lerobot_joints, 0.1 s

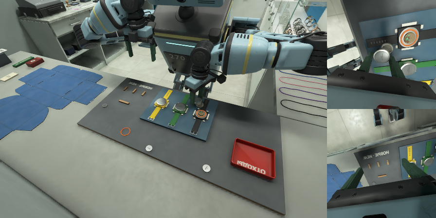R joints 128 31 -57 125 -63 115 -78, 341 -129 180, 0 0 -100, 0 100 0, 110. L joints 141 42 -99 132 -77 84 157, 371 149 42, 0 0 -100, 93 -36 0, 46. Torso joints 325. Base. Camera 869 262 493, -61 -35 -71, -45 89 -5
{"right_j1.pos": 128.5, "right_j2.pos": 30.9, "right_j3.pos": -57.1, "right_j4.pos": 125.4, "right_j5.pos": -63.0, "right_j6.pos": 115.2, "right_j7.pos": -77.8, "right_grip.pos": 100, "left_j1.pos": 141.2, "left_j2.pos": 42.0, "left_j3.pos": -99.0, "left_j4.pos": 132.2, "left_j5.pos": -77.4, "left_j6.pos": 83.8, "left_j7.pos": 157.5, "left_grip.pos": 42, "t1.pos": 325.0, "forward.pos": 0.0, "left.pos": 0.0, "turn_left.pos": 0.0}

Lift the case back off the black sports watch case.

{"right_j1.pos": 128.5, "right_j2.pos": 30.8, "right_j3.pos": -57.1, "right_j4.pos": 125.3, "right_j5.pos": -63.0, "right_j6.pos": 115.3, "right_j7.pos": -77.9, "right_grip.pos": 100, "left_j1.pos": 140.5, "left_j2.pos": 42.0, "left_j3.pos": -99.7, "left_j4.pos": 132.3, "left_j5.pos": -78.6, "left_j6.pos": 83.2, "left_j7.pos": 157.6, "left_grip.pos": 54, "t1.pos": 324.8, "forward.pos": -0.1, "left.pos": -0.2, "turn_left.pos": 0.0}
